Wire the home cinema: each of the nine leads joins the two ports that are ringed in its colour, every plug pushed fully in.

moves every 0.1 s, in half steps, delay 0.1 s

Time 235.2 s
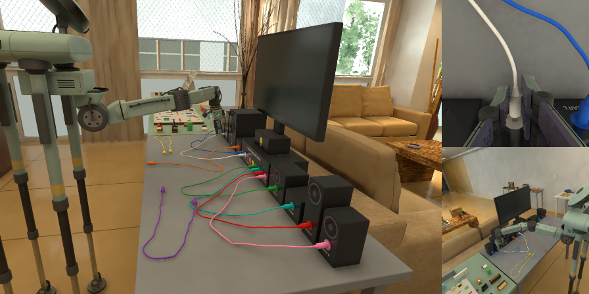C518 R501609648519598505477500597013e453549562

hold
hold
R506500501
R511498502
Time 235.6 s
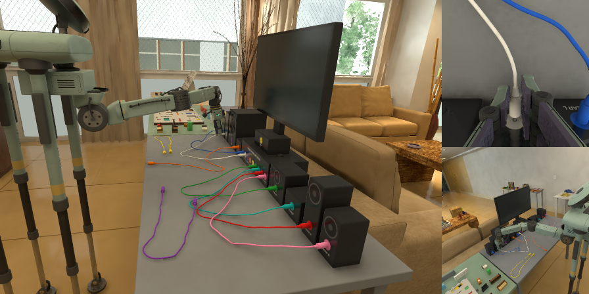C518 R501609648519598505477500597013e453549563

R518500505
R521500505500500497500
R522500504
R526500506
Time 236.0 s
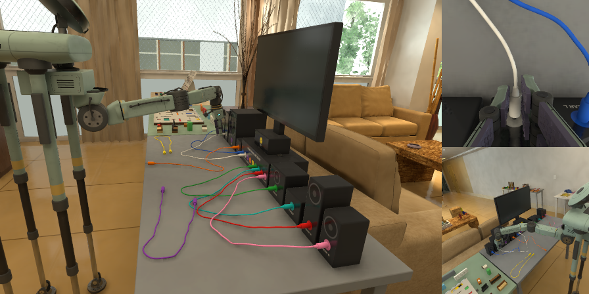C518 R502609649517598504477500597013e451550566

R525500504
hold
hold
R510500500
